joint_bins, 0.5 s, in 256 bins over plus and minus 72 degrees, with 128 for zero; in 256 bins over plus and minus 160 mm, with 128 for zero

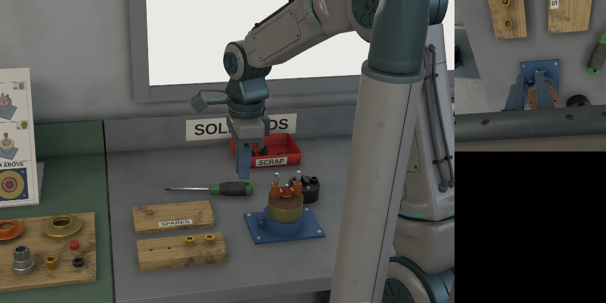R joints -25 16 4 109 -1 55 -68, 451 218 160, 0 0 -100, 99 14 0, 13. Torso joints 497. Base. Camera -546 326 730, 88 -7 -47, -6 -100 3

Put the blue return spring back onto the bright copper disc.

143 128 123 129 130 127 108 19 128 128 128 128
